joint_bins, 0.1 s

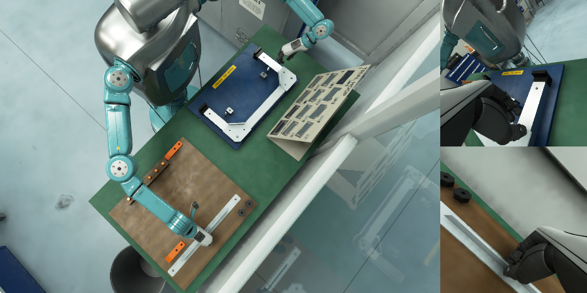R joints 74 57 -76 53 80 -40 6, 618 -531 30, 0 0 -100, 99 -15 0, 0, tips 15 40 124, 20 53 126, 4 54 125. L joints 93 48 -94 62 124 -99 -118, 487 338 105, 0 -1 -100, 67 74 -1, 17, tips 15 -31 125, 22 -63 126, 4 -62 125. Torso joints 284. Base. Camera 606 -402 1201, -12 19 -97, 83 55 0

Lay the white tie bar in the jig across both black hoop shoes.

129 129 128 131 127 127 130 0 128 126 129 128 129 129 128 128 128 128 128 128 128 128 128 128 45 128 128 128 128 128 128 128 128 128 128 128 128 128
